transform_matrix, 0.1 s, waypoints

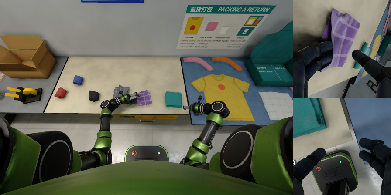R 402 -311 891, 28 0 -96, -26 -96 -7, 55, tips 0 -36 145, 12 36 147, -12 36 147. L 524 76 849, 40 -70 -59, 30 -51 81, 32, tips 0 25 145, 12 -24 146, -12 -24 147. Base. Head 0 62. Camera 97 0 1665, 47 0 -88, 0 -100 0
right matrix: 0.926 -0.256 0.277 0.402 -0.267 -0.964 0.001 -0.311 0.267 -0.075 -0.961 0.891; gripper: 0.055; thumb: 0.000 -0.036 0.145; index: 0.012 0.036 0.147; middle: -0.012 0.036 0.147
left matrix: 0.863 0.303 0.405 0.524 0.505 -0.510 -0.696 0.076 -0.005 0.805 -0.593 0.849; gripper: 0.032; thumb: 0.000 0.025 0.145; index: 0.012 -0.024 0.146; middle: -0.012 -0.024 0.147
base: 0.000 0.000 0.000
head: 0.000 1.084

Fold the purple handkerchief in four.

right matrix: 0.929 -0.255 0.269 0.402 -0.264 -0.964 -0.002 -0.311 0.260 -0.069 -0.963 0.891; gripper: 0.056; index: 0.012 0.036 0.146
left matrix: 0.868 0.301 0.396 0.521 0.497 -0.520 -0.694 0.084 -0.003 0.799 -0.601 0.851
base: 0.000 0.001 0.000
head: 0.003 1.083
